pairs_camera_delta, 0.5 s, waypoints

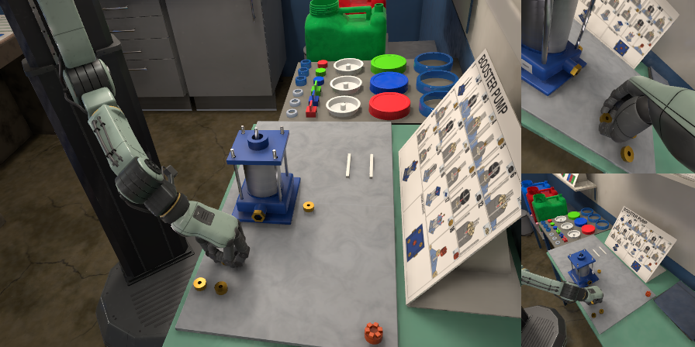R -78 182 957, 12 78 62, 97 2 -23, 17, tips 20 38 148, 31 74 150, 8 74 149, -13 49 74. Base. Camera 1548, -13 -78 -61

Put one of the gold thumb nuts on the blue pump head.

position x=-1 y=-15 z=-9 grip=-14 thumb thumb_x=+2 thumb_y=+21 thumb_z=-8 index index_x=-2 index_y=-13 index_z=-4 middle middle_x=+0 middle_y=-11 middle_z=-5 ring ring_x=+0 ring_y=+2 ring_z=-6 | base forward=+0 left=+0 turn_left=+0.0
